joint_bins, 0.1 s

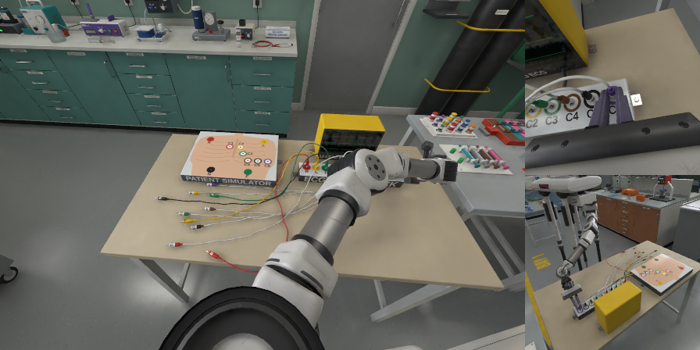R joints 42 92 121 49 116 60 87, 690 -649 882, 67 -22 -71, -29 -96 2, 11. Torso joints 685. Base. Camera 246 -16 1476, 66 -15 -74, -22 -98 0

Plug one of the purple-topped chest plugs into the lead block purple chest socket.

128 129 128 129 128 129 128 0 128 128 128 128
